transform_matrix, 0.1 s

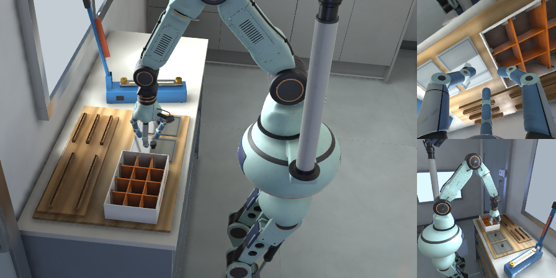R 416 18 125, 0 1 -100, 85 53 0, 46, tips 0 -31 146, 27 16 147, -27 16 147. Base. Camera 200 1283 1184, 1 -77 -64, -100 -7 7
matrix: -0.527 0.850 -0.004 0.416 0.850 0.527 0.010 0.018 0.011 0.002 -1.000 0.125; gripper: 0.046; thumb: 0.000 -0.031 0.146; index: 0.027 0.016 0.147; middle: -0.027 0.016 0.147
base: 0.000 0.000 0.000

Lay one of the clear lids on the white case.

matrix: -0.387 0.922 -0.003 0.414 0.922 0.387 0.007 -0.001 0.008 0.000 -1.000 0.125; index: 0.026 0.016 0.147
